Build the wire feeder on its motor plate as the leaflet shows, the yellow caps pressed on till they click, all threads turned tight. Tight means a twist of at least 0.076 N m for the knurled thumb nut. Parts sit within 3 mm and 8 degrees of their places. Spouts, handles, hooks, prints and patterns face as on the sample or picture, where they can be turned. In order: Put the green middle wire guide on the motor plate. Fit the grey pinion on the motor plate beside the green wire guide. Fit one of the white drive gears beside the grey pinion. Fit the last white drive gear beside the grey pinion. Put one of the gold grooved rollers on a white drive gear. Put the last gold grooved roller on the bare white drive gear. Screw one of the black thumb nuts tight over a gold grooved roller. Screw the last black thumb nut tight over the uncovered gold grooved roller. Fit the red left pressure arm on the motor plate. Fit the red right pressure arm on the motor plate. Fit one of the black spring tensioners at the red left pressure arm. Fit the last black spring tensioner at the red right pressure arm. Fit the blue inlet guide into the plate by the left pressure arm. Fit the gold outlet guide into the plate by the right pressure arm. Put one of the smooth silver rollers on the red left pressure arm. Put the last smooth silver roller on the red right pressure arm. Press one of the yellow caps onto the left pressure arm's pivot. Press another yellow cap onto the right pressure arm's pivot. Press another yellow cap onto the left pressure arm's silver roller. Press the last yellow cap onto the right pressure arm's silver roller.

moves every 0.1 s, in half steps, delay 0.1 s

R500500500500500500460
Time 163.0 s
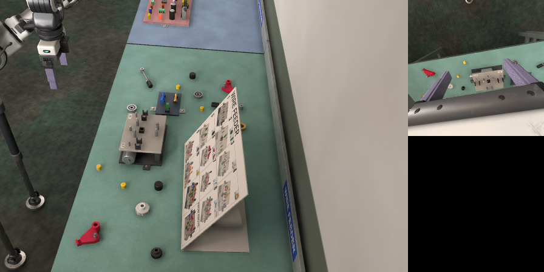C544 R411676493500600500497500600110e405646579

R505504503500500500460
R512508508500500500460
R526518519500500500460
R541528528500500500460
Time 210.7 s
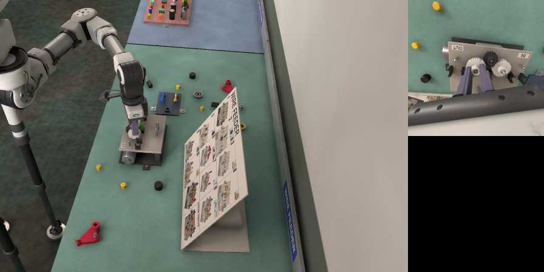C544 R462730494500600499469501595017e415676571

R500510500
R500510500
R500510500
R500508500
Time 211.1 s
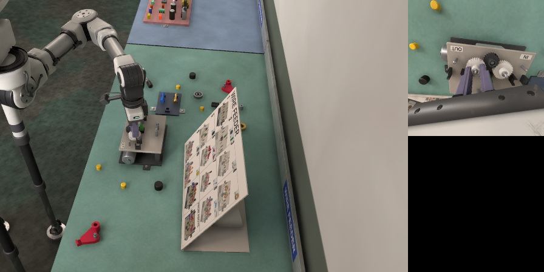C544 R462732494500600499469501595017e415677571

hold
hold
R500500500
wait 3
R500500500500500500510
R500500500500500500505
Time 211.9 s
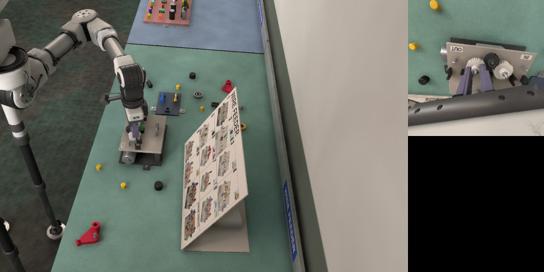C544 R462732494500600499469501595017e415677571

hold
hold
hold
hold
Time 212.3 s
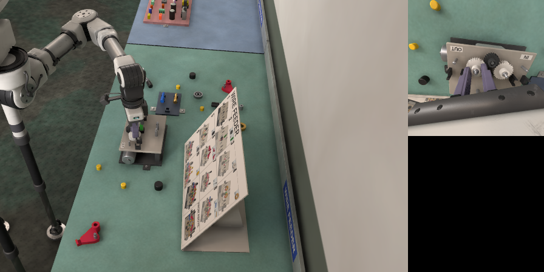C544 R462732494500600499469501595022e415677571

R500498500
R500490500
R500476500
R499458498
R501452489
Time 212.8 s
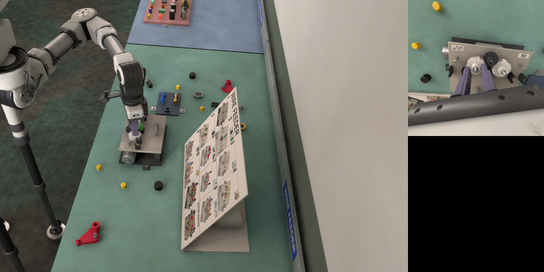C544 R462729494500600499469501595022e415676571

R506462469
R514478446500500500530
R520488422
R524494404
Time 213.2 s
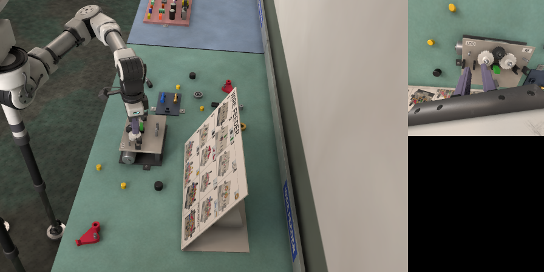C544 R464722486500600499469501595022e420671567

R526500398
R525504396
R525506394
R525508394
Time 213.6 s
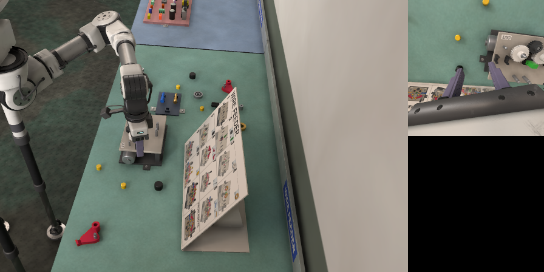C544 R469722464500600499469500595052e438668552

R525510396
R525514396
R525516396
R525516396
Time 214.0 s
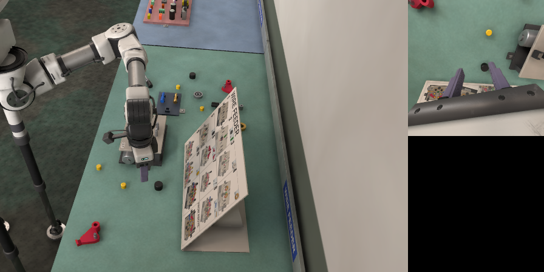C544 R475724442499600500469500595052e452667532

R525516396
R525516396
R525518396
R525516396
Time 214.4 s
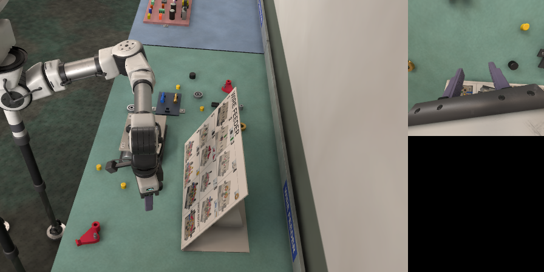C544 R481728417499600500469500595052e462669505

R525516396
R525516396
R526518398
R528518397
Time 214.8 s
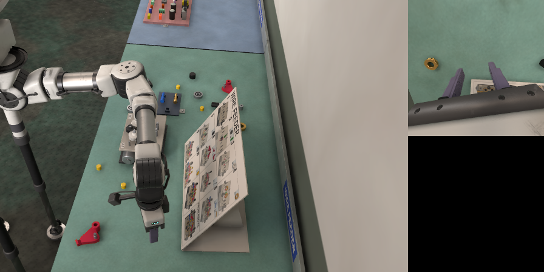C544 R485731397499600500469500595052e464672487

R528516397
R524516400
R521514411498500499500
R520512430
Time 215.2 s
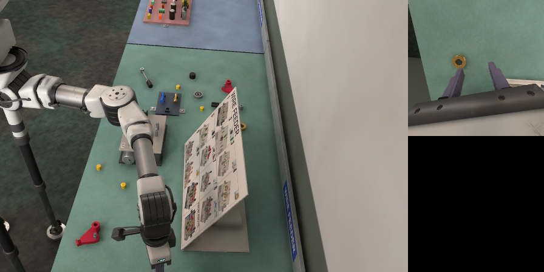C544 R491735373499600499469500595052e458677457

R515508455
R510504475
R505500488
R501500498
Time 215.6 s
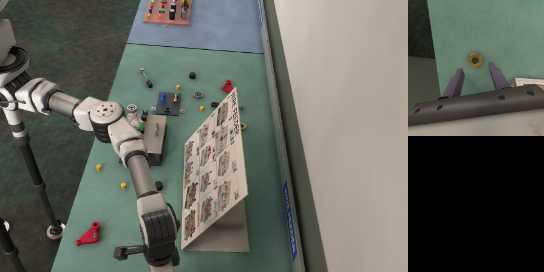C544 R493736366500600499469501595052e454679449

hold
hold
R500512500
R500524500
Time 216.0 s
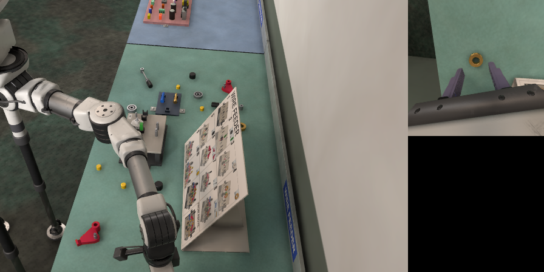C544 R493736366500600499469501595052e454679448

R502538499
R502546499
R500546500
R501538502
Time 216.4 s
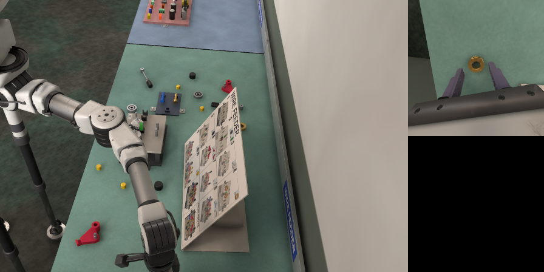C544 R493745366500600499469501595052e454683448

R501528502
R500520500
hold
hold
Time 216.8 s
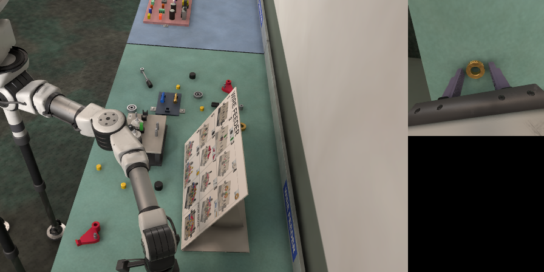C544 R493750366500600499469501595052e455686448

hold
R500500500500500500480
hold
hold
hold
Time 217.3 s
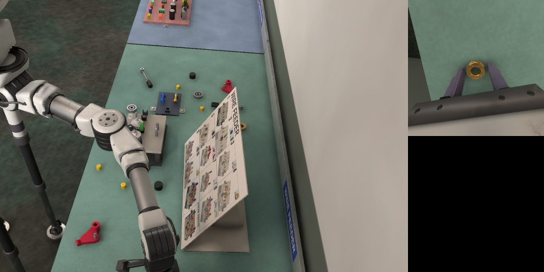C544 R493750366500600499469501595040e455686448

hold
R500500500500500500494
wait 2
R500488500
R499476502
R497456513500496500500
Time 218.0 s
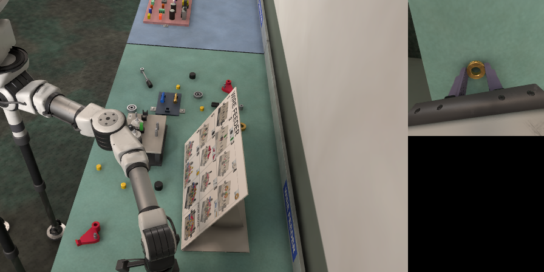C544 R493748367500600499469501595035e455685449

R494442531500494500500
R488442555500488500500
R484452577501484502500
R480464595501480502500
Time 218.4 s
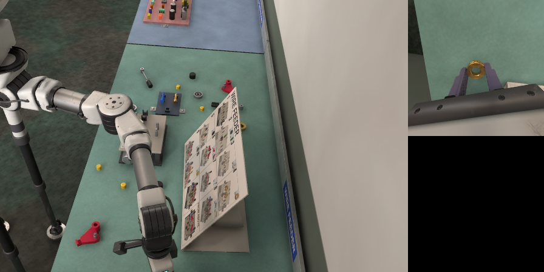C544 R491738375501600499463501593035e458679457

R479474603501478502500
R478480608501476502500
R477482606501476502500
R477480606502476501500
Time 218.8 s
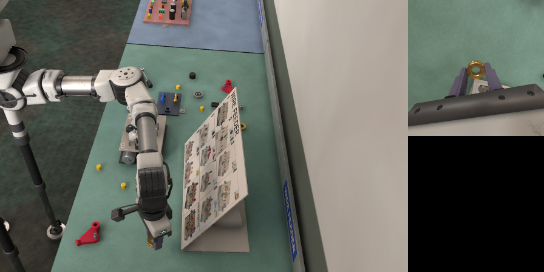C544 R486732399500600498446502584035e464672487

R475480606502476501500
R476480608501476502500
R478480608501478502500
R477482606501478502500
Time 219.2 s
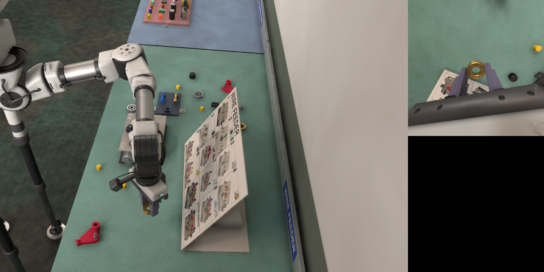C544 R482728419500600499434501575035e462668504

R477480606501476502500
R477480606501476502500
R477480606501476502500
R478484608501476502500
